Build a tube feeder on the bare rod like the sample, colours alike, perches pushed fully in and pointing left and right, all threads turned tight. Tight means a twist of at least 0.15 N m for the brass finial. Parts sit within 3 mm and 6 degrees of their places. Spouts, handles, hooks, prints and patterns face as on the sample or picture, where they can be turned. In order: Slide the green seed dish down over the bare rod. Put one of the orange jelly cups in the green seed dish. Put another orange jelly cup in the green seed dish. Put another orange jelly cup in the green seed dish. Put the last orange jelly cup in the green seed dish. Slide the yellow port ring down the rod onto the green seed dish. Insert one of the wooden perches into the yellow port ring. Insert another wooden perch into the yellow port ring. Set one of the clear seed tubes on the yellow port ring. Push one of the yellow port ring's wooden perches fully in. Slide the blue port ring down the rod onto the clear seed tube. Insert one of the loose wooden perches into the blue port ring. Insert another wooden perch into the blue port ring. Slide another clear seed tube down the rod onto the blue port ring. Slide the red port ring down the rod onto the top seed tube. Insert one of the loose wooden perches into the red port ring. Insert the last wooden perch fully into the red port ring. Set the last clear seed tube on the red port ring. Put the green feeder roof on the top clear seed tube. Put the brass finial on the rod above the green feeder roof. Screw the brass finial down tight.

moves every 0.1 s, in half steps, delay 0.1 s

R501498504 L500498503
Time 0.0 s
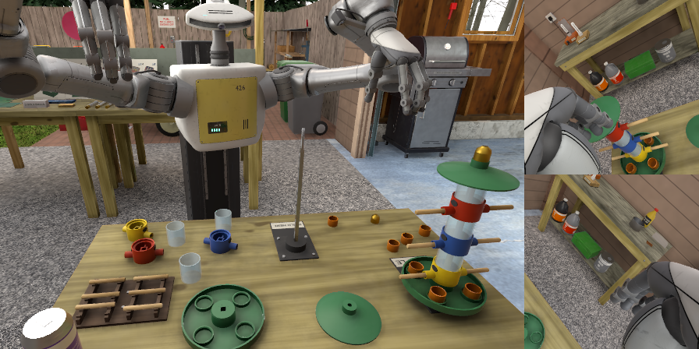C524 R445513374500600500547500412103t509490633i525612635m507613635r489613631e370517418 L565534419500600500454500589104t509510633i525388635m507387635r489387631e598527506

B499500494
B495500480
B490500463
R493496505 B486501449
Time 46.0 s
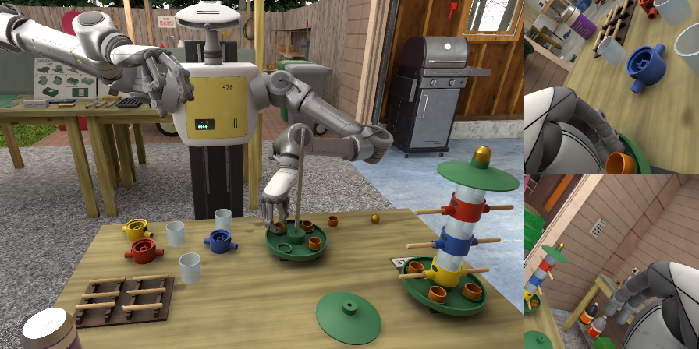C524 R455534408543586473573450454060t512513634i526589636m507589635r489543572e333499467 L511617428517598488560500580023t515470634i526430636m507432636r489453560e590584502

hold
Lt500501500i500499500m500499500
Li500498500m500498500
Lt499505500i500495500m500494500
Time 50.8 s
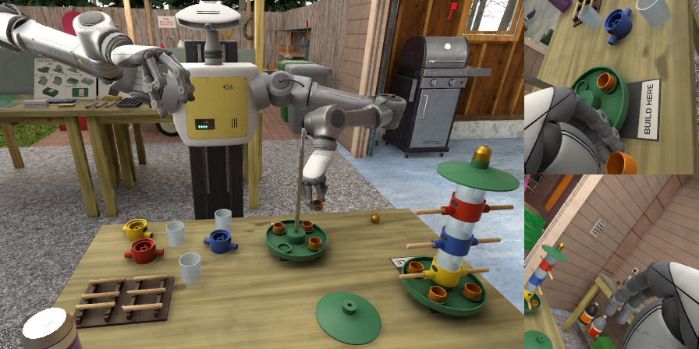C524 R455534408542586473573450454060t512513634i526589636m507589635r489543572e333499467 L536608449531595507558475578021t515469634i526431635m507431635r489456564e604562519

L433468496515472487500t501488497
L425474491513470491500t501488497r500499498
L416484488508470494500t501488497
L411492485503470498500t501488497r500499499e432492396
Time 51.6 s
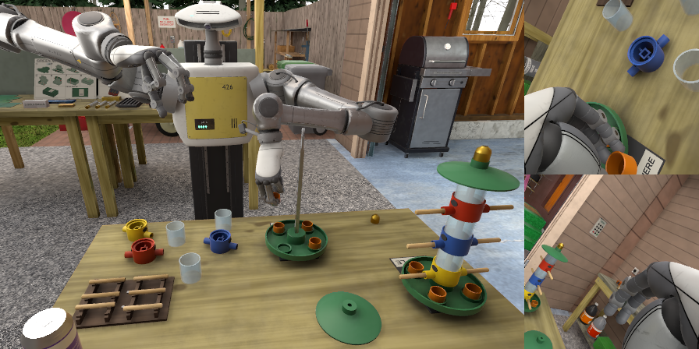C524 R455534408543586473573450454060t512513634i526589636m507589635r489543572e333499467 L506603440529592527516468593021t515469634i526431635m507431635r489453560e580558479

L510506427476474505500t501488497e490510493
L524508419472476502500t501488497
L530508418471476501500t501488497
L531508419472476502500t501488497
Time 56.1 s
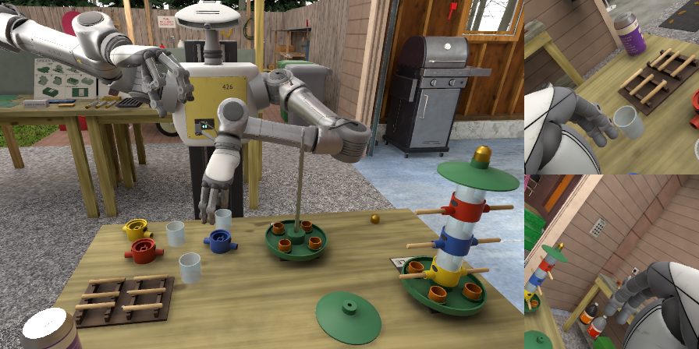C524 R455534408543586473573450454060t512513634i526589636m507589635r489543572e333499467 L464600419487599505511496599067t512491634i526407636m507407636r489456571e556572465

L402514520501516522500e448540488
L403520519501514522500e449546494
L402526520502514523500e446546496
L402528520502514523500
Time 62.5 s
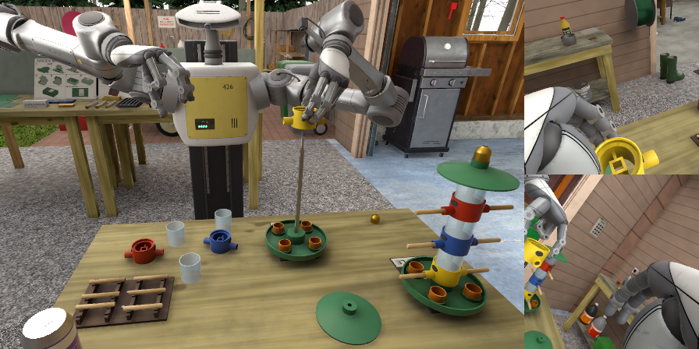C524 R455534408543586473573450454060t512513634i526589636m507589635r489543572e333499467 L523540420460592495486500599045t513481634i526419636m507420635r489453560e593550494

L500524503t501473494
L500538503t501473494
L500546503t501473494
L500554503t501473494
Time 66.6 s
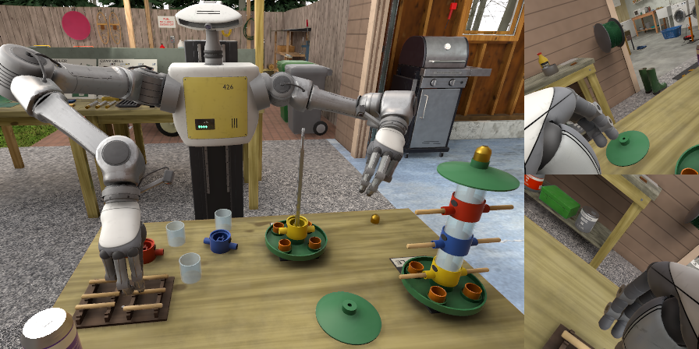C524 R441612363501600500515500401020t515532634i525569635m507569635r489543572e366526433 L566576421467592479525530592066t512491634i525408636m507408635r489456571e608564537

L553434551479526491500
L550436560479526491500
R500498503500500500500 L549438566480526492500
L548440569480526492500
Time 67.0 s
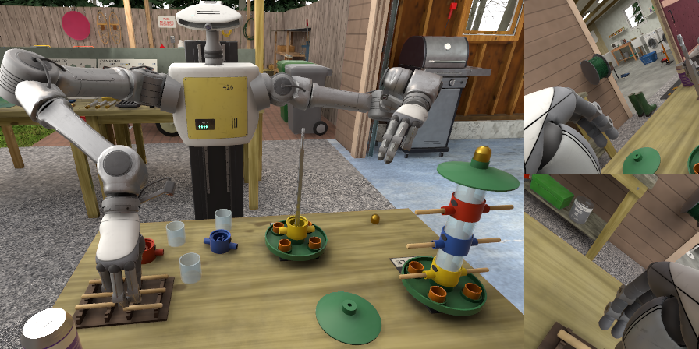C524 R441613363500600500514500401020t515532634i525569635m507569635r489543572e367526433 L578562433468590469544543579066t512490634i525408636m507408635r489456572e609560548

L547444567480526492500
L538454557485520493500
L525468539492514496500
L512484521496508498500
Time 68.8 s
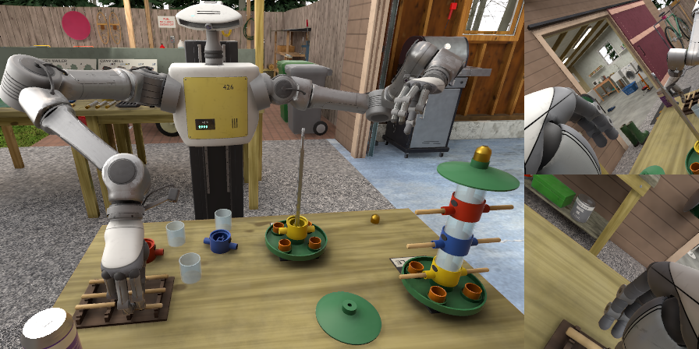C524 R442619363500600500514500401020t515532634i525569635m507569635r489543572e369531431 L587551445467587463557550565066t512490634i525408636m507408635r489456572e609563553

R498520501t501506500i500495500m500495500
R498510504i500495500m500495500
R498502501t501505500i500494500m500495500
R498500501t501505500i500494500m500495500
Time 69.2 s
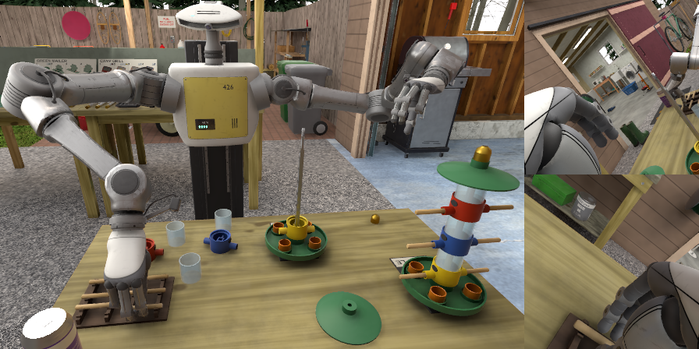C524 R443622363500600500514500401008t516538635i525562636m507563636r489543572e369533431 L587551445467587462557550565066t512490634i525408636m507408635r489456572e609563553

Ri500494500m500495500
Rt500499500i500497500m500494500
Rt501506498i499497498m500498498
Rt502515495i499494497m500496497r500500497
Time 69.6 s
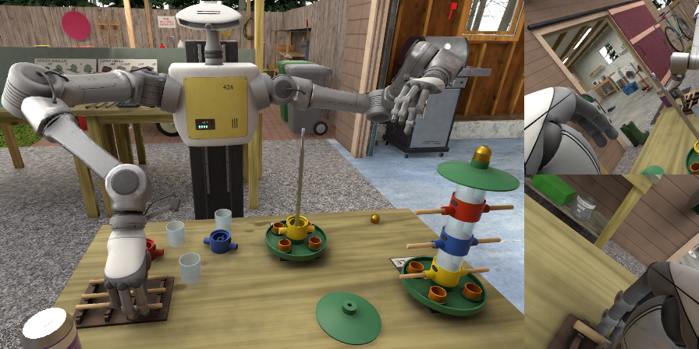C524 R443622363500600500514500401005t516538635i525560635m507560635r489543571e369533431 L587551445467587463557550565066t512490634i525408636m507408635r489456572e609563553

Rt503523492i498492497m499494496
Rt502522492i498490496m499491496r500500497
R500488503t502520493i498489496r500500497
R500468503t502520493r500500497
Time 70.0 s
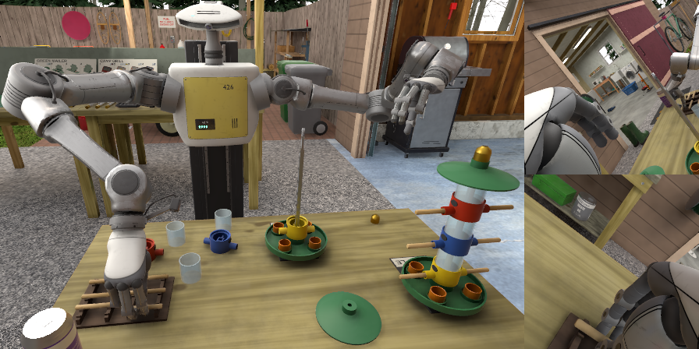C524 R443621363500600500514500401003t517540634i526560636m506560635r489543568e369533431 L587551445467587463557550565066t512490634i525408636m507408635r489456572e609563553

R513454518t502520492r500500497e507466503
R535448546t502520492r500501497
R553450565t502520492r500501497
R561454572t502520493r500501497
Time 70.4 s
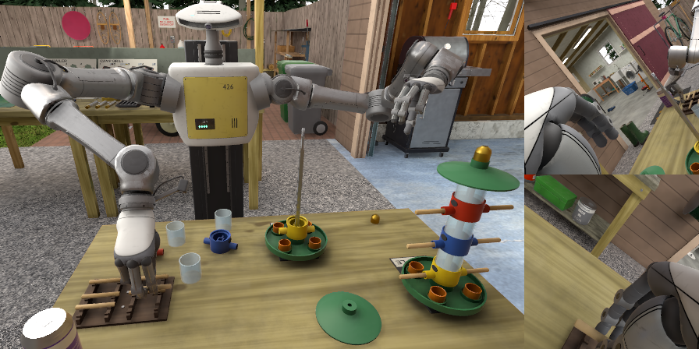C524 R450611371500600500514500401003t517540634i526560636m507560635r489544563e370525432 L587551445467587463557550565066t512490634i525408636m507408635r489456572e609562553

R563460575t502520493e537470496
R564466577t502520493r500501498e543474494
R564476577t502520492e549482493
R564488577t502520492r500502499e555490491
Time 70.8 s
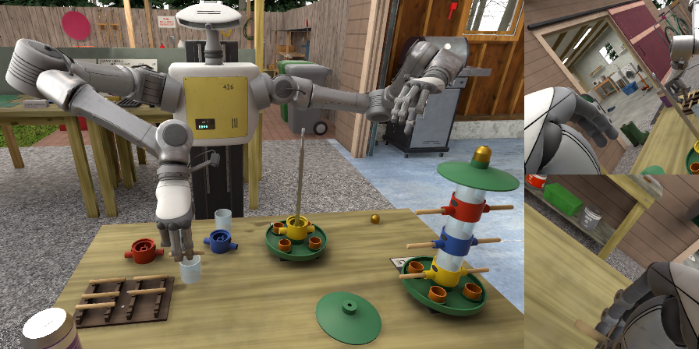C524 R464604387500600499514500401003t517540634i526560636m507560635r489545561e378520431 L587551445467587463557550565066t512490634i525408636m507408635r489456572e609562553

R564500577t502520492e559496490
R565510579t502520492e565508488
R567520580t502520492e572516488
R567526580t502520492e579520491
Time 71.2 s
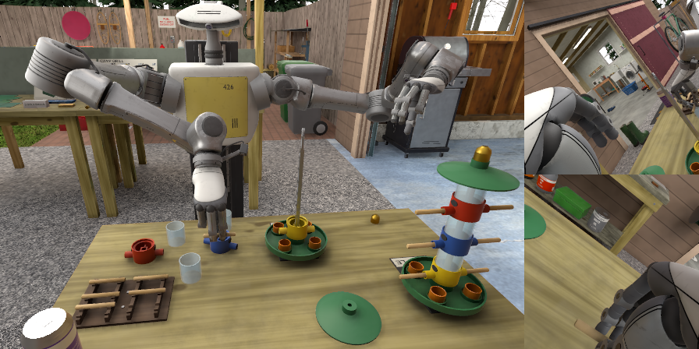C524 R479606404500600500514500401003t517540634i526560636m507560635r489547560e392521428 L587551445467587463557550565066t512490634i525408636m507408635r489456572e609562553

R566526569t502520493e581522494
R567524550t502520493e578526496
R565522533t502520492e573526500
R555520520t502520492e564520504
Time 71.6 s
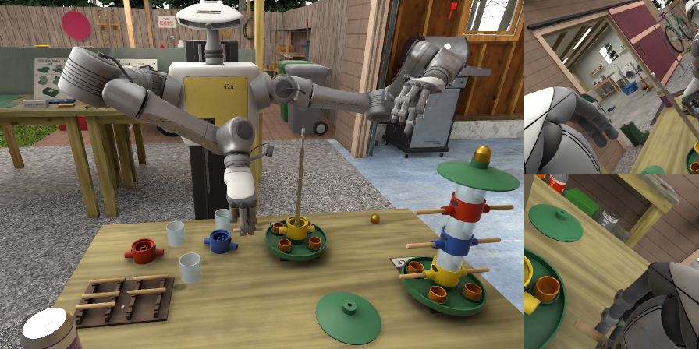C524 R494612415499600500514500401003t517540634i526560636m507560635r489547560e409526427 L587551445467587463557550565066t512490634i525408636m507408635r489456572e609562553

R539512510t502520492
R517504503t502520492
Rt502520492
Rt502520492
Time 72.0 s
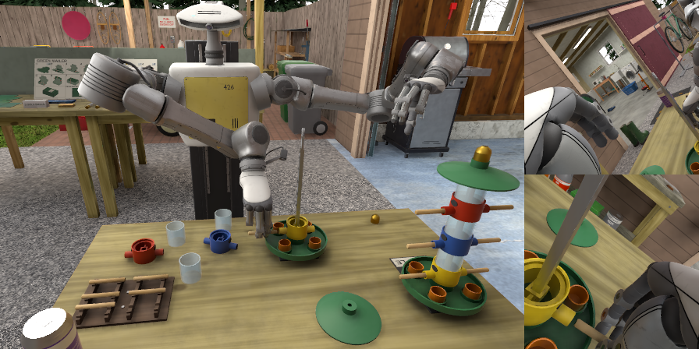C524 R500614416499600500514500401003t517540634i526560636m507560635r489547560e414527428 L587551445467587463557550565066t512490634i525408636m507408635r489456572e609562553

Rt502519492
Rt502519492
Rt502520493
R497498500t502519493
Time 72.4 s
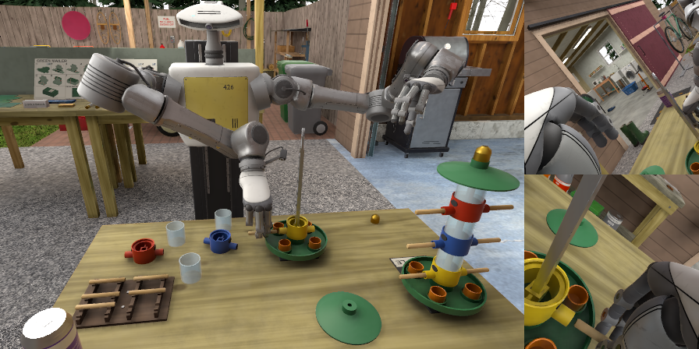C524 R499614416500600500514500401003t517540634i526560636m507560635r489547560e414527428 L587551445467587462557550565066t512490634i525408636m507408635r489456572e609562553

Rt502519493
Rt502520493
Rt502520493
Rt502520493
Rt502520492
R498498504500502497500t502520492i497489495
R502498506t502520492
R509498506t502520493
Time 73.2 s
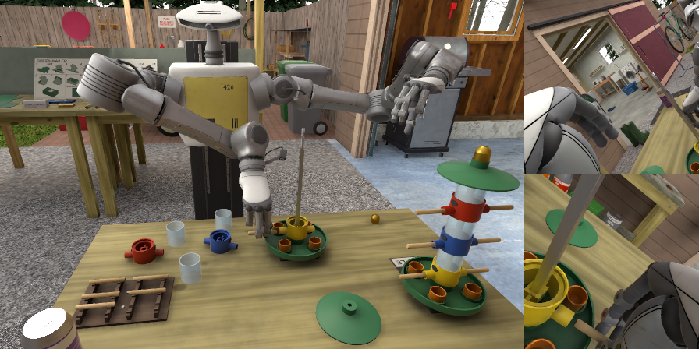C524 R500614416501600500514500401003t517540634i526560635m507560635r489547560e414528428 L587551445467587463557550565066t512490634i525408636m507408635r489456572e609562553

R515498507t502519493
R519498506499500498500t502519493
R521498505t502520493
R523498505t502520492
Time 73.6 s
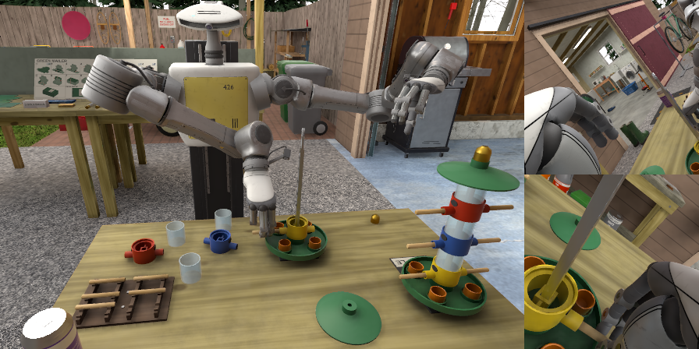C524 R504614417501600500513500401003t517540634i526560635m506560635r489547560e418529428 L587551445467587463557550565066t512490634i525408636m507408635r489456572e609562553

R522496507t502520492
R513496505t502520492i498489496
R507496503t502520492
R501498502t502520492
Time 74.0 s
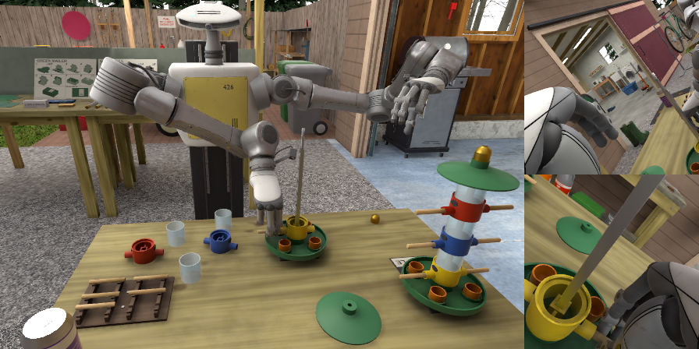C524 R507614418501600500513500401003t517540634i526560635m506560635r489547560e420529429 L587551445467587463557550565066t512490634i525408636m507408635r489456572e609562553

Rt501520493i497489496
Rt501520493
Rt501520493
Rt502520493
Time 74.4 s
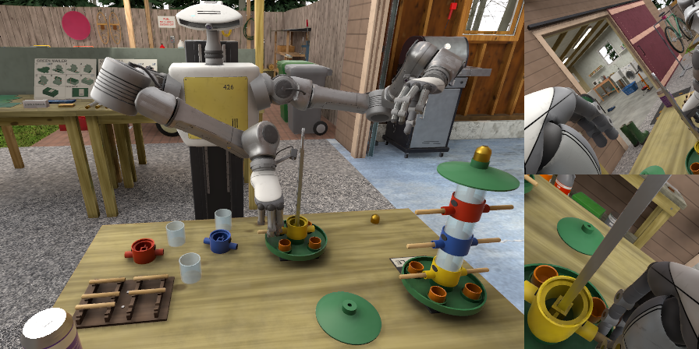C524 R507614418501600500513500401003t517540634i526559636m506560635r489547560e420529429 L587551445467587463557550565066t512490634i525408636m507408635r489456572e609562553

Rt502520493
Rt501520493
Rt501520493
Rt501520492
Rt501520492
Rt501520492
Rt501520493
Rt501520493
Rt501520493
Rt501520493
Rt501520492
Rt501520492
Rt501520492
Rt501520493
Rt501520493
Rt501520493
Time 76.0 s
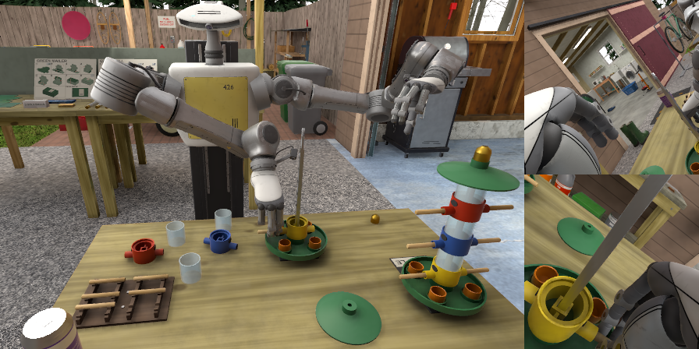C524 R507614418501600500513500401003t517540634i526559636m506560635r489547560e420529429 L587551445467587463557550565066t512490634i525408636m507408635r489456572e609562553

Rt501520493
Rt501520492
Rt501520492
Rt501520492
Rt501520493
Rt501520493
Rt501520493
Rt501520493
Rt501520492
Rt501520492
Rt501520492
Rt500520493
Rt500520493
Rt500520493
Rt500520493
Rt500520492
Rt500520492
Rt500520492
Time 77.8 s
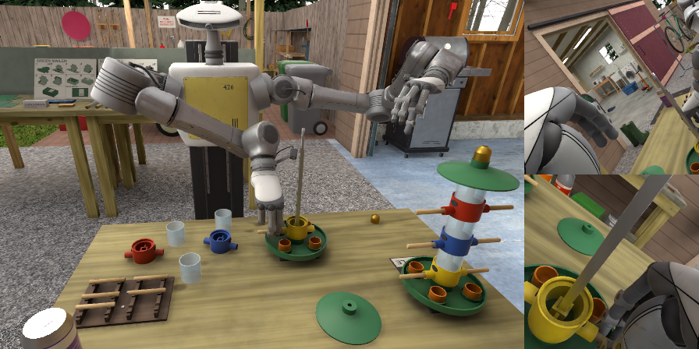C524 R507614418501600500513500401003t517540634i526559636m506560635r489547560e420529429 L587551445467587463557550565066t512490634i525408636m507408635r489456572e609562553

Rt500520493
Rt500520493
Rt500520493
Rt500520492
Rt500520492
Rt500520492
Rt500520493
Rt500520493
Rt500520493
Rt500520492
Rt500520492m500492496
Rt500520492
Rt500520493
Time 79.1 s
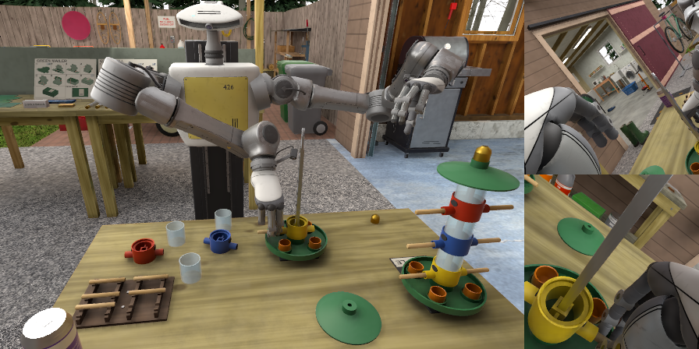C524 R507614418501600500513500401003t517540634i526559636m507560635r489547560e420529429 L587551445467587463557550565066t512490634i525408636m507408635r489456572e609562553

Rt500514495i498492497m499494497
R496498501t500504499i500498499m500498499
Rt500499500i500501500m500501500
hold
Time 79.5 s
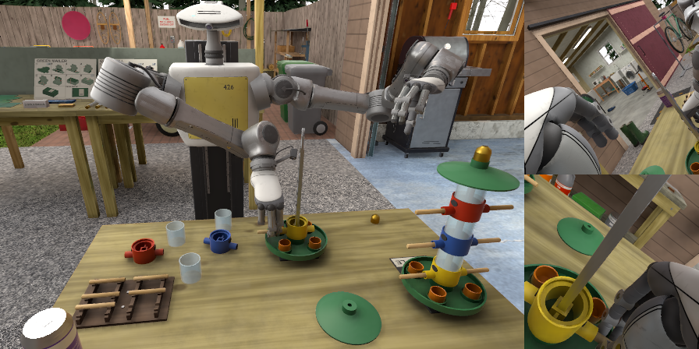C524 R507614418501600500513500401006t516538635i526561636m507561635r489547560e420529429 L587551445467587462557550565066t512490634i525408636m507408635r489456572e609562553

Ri500501500m500501500
Rt500500499i500501500m500501500
Rt500497500i500503500m500503500
Rt499493500i500508500m500507500r500498503
R496490501r500497507
R490474500t500497500r500497507e491478501
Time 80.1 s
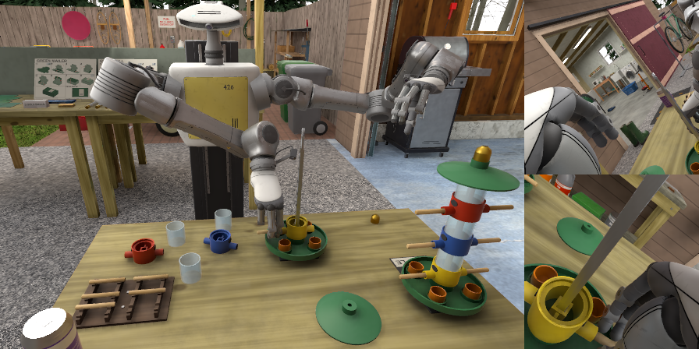C524 R506612417501600500514500401020t515532634i526569636m507568636r489544565e420529429 L587551445467587463557550565066t512490634i525408636m507408635r489456572e609562553

R468462496i500501500r500499506e470468499
R437458491r500500504e441466495
R418460474r500500503e418470494
R416468457e413476498
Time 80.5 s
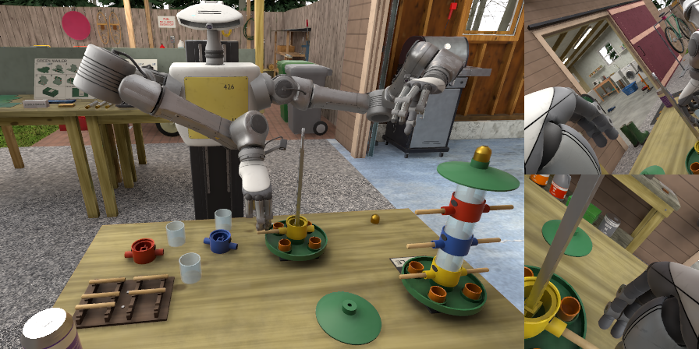C524 R495605415502600499513499401021t515532634i526569636m507569636r489543570e407521428 L587551445467586462557550565066t512490634i525408636m507408635r489456572e609562553

R416474444e413478502
R419474440501500502500
R419478437
R420488439
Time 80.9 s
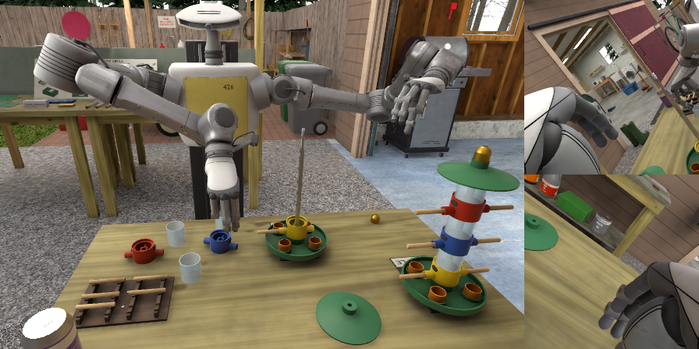C524 R478600402501600500514500401021t515532634i526569636m507569636r489543571e388518429 L587551445467587462557550565066t512490634i525408636m507408635r489456572e609562553

R420498439
R420508439498500501500e439506511
R421520440e448512510
R425530443e451522507
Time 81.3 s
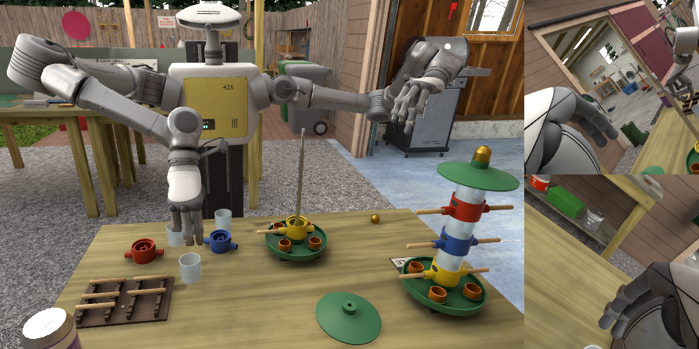C524 R458603387501600500514500401021t515532634i526569636m507569636r489543571e374519432 L587551445467587462557550565066t512490634i525408636m507408635r489456572e609563553

R425536443500500500500e456528507
R422542442e459530507
R433538450
R449528463498500501500
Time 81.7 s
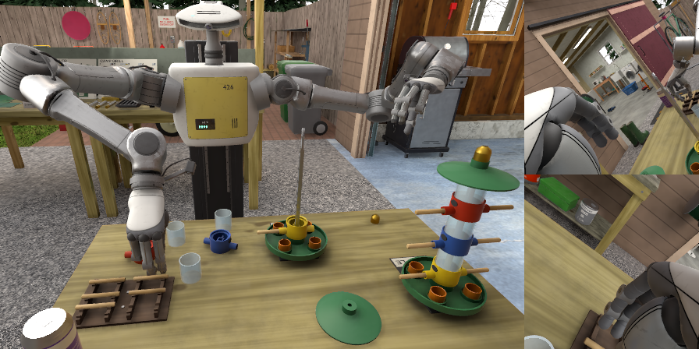C524 R445610376501600501514500401021t515532634i526569636m507569636r489543571e364525434 L587551445467587462557550565066t512490634i525408636m507408635r489456572e609563553

R468516479
R486504490
hold
hold
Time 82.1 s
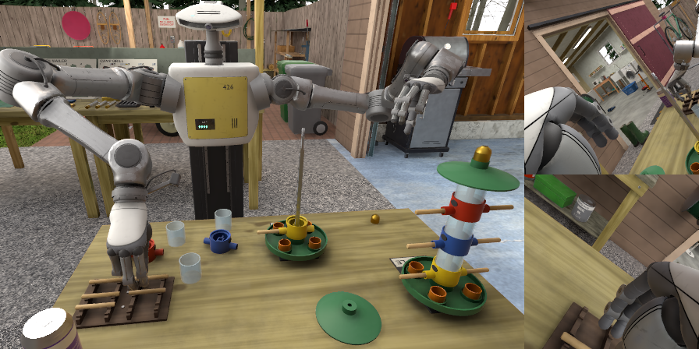C524 R441613373500600500514500401021t515532634i526569636m507569636r489543571e362526434 L587551445467587462557550565066t512490634i525408636m507408635r489456572e609563553

hold
R505518504
R510536503
R507540503
R502532503t500502500i500497500m500498500
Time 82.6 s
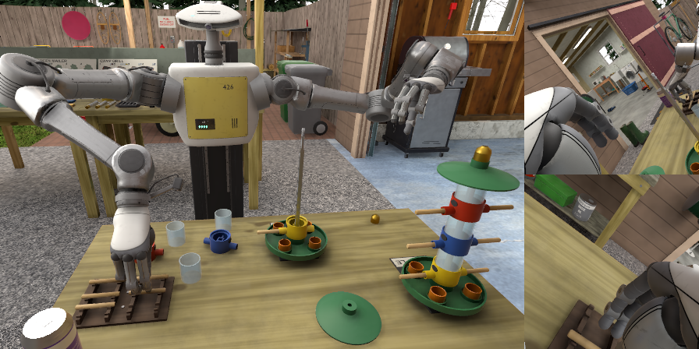C524 R442618373500600500514500401021t515532634i526569636m507569636r489543571e364531433 L587551445467587462557550565066t512490634i525408636m507408635r489456572e609563553

R500522503t501505500i500494500m500494500
R498512501t501505500i500494500
Rt501505500i500494500m499494500
Rt501504500i500494500m499494500
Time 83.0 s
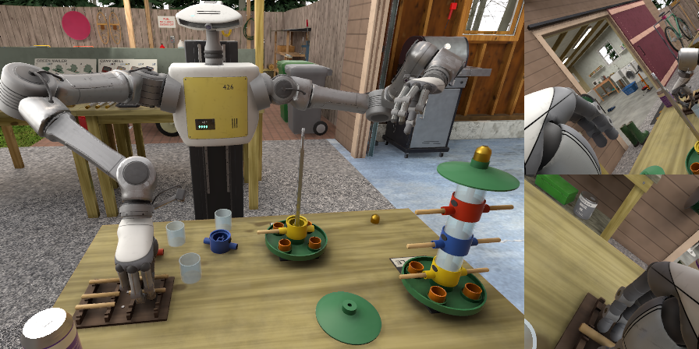C524 R442622373500600500514500401010t516537634i526563636m507564636r489543571e364534432 L587551445467587462557550565066t512490634i525408636m507408635r489456572e609563553

Rt501504500i500493500m500494500
Rt500501499i500498499m500499499
Rt501509497i499496498m500497498r500500499
Rt502517494i498494497m499494496r500500497
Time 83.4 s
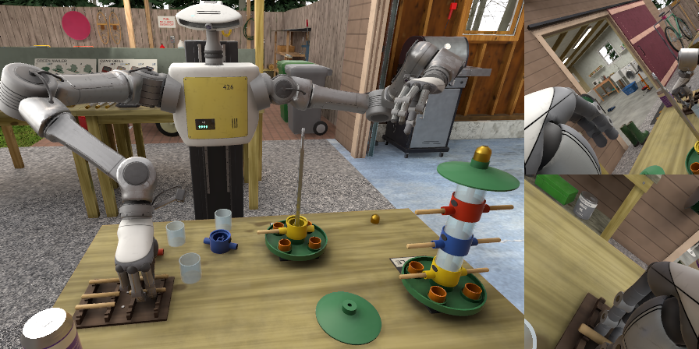C524 R443622373500600500514500401006t516537635i526559636m507560636r489543571e364534432 L587551445467587462557550565066t512490634i525408636m507408635r489456572e609563553

R497496502t502521492i497491496m499491495e506496498
R497484502t502519493i497490496r500500497e503486500
R500468503t502519493i498489496m500491496r500500497e500480503
R503452508t502519493r500500497e501470504
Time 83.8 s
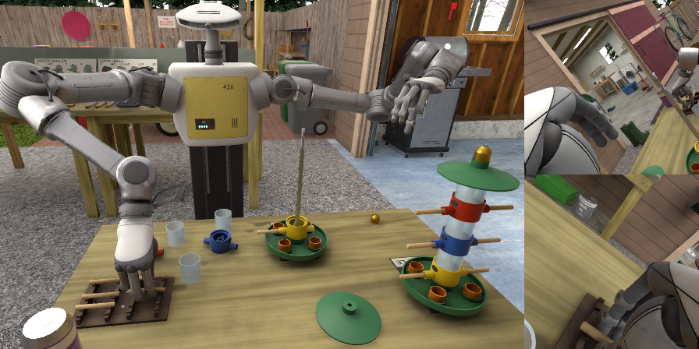C524 R443619373500600500514500401003t517540634i525560636m506559635r489543567e364531433 L587551445467587463557550565066t512490634i525408636m507408635r489456572e609562553

R512442516t502519493r500501497e503462505
R532450539t502519493r500501497e513468501
R553464561t502519493i497490496r500501497e530478494
R561474572t502519493r500501497e537484491
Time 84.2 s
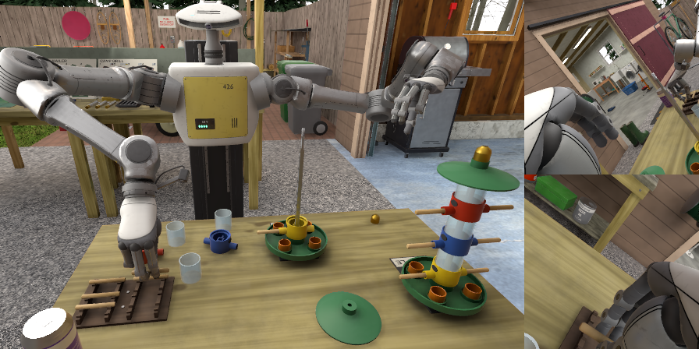C524 R448610379500600500514500401003t517540634i526559636m507560635r489544563e367524433 L587551445467587462557550565066t512490634i525408636m507408635r489456572e609563553

R563478575t502519493e544486489
R567478578t502519493r500501499e552486488
R567478578t502519493r500502499e560486487
R567478578t501519493r500501499e561484489
